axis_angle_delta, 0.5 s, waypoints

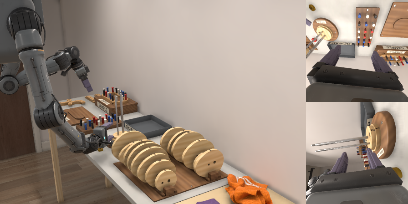R 382 23 96, 65 76 -4, 1 -6 -100, 59. L 336 301 260, 34 0 -94, 0 100 0, 94. Base. Camera 7 -1783 818, 30 90 -30, 94 -33 -4

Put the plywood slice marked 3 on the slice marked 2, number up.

right position: -3.4 -4.8 8.8; rotation: -0.99 -0.17 0.01 19.9; gripper: 2.4
left position: 0.0 -0.1 0.0
base: 0.0 0.0 0.0
